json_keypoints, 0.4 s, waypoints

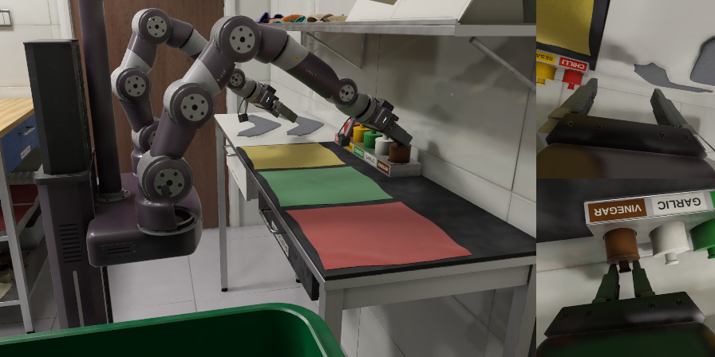R 651 -143 941, 82 6 -56, -8 100 -1, 26. L 483 282 934, 80 17 -58, -21 98 0, 94. Base. Camera 1 -1149 1208, 27 91 -31, 96 -29 0
{"right": {"points": [552.7, -150.3, 1008.8, 653.3, -165.5, 941.2, 649.5, -119.6, 940.9]}, "left": {"points": [387.1, 261.5, 1003.4, 471.0, 337.6, 933.9, 494.9, 226.1, 934.2]}, "base": [0.0, 0.0, 0.000]}

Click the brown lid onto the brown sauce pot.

{"right": {"points": [552.3, -150.2, 1001.3, 652.9, -165.3, 933.6, 649.0, -119.5, 933.3]}, "left": {"points": [386.8, 261.6, 1003.5, 470.7, 337.7, 934.0, 494.6, 226.2, 934.3]}, "base": [-0.1, 0.0, 0.000]}
